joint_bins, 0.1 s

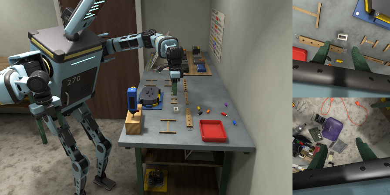R joints 126 84 -92 131 -83 96 -123, 352 -376 144, 1 0 -100, 17 99 0, 70. L joints 128 27 -107 67 -75 85 -109, 623 209 139, 0 -1 -100, -55 84 0, 54. Torso joints 422. Base. Camera 1135 -778 650, -52 73 -44, 83 56 -4

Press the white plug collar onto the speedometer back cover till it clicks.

128 128 128 128 128 128 128 162 121 128 127 126 124 122 127 125 128 128 128 128
